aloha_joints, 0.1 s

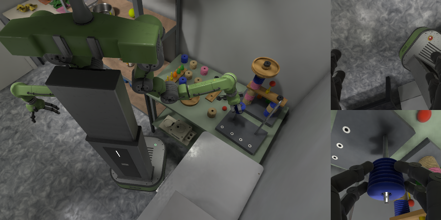R joints 78 -18 54 70 147 97 69, 164 -674 926, 2 -42 -91, 100 5 0, 29, tips 18 -25 144, 18 20 144, -18 34 146, -18 -34 146. L joints 102 -34 60 77 133 130 151, 11 508 890, 0 0 -100, 51 -86 0, 126, tips 18 74 147, 18 -74 147, -18 -74 147, -18 74 147. Torso joints 796. Base. Camera -546 -357 1942, 53 9 -84, 12 -99 -3
[1.788, -0.588, 1.048, 1.339, 2.324, 2.264, 2.644, 1.00, 0.018, 0.074, 0.147, 0.018, -0.074, 0.147, -0.018, -0.074, 0.147, -0.018, 0.074, 0.147, 1.363, -0.317, 0.934, 1.226, 2.561, 1.690, 1.210, 0.23, 0.018, -0.025, 0.144, 0.018, 0.020, 0.144, -0.018, 0.034, 0.146, -0.018, -0.034, 0.146, 0.796, 0.000, 0.000, 0.000]

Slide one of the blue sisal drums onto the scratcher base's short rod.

[1.788, -0.588, 1.048, 1.339, 2.324, 2.263, 2.644, 1.00, 0.018, 0.074, 0.147, 0.018, -0.074, 0.147, -0.018, -0.074, 0.147, -0.018, 0.074, 0.147, 1.365, -0.281, 0.810, 1.186, 2.631, 1.518, 1.287, 0.23, 0.018, -0.025, 0.144, 0.018, 0.020, 0.144, -0.018, 0.020, 0.144, -0.018, -0.020, 0.144, 0.796, 0.000, 0.000, 0.000]
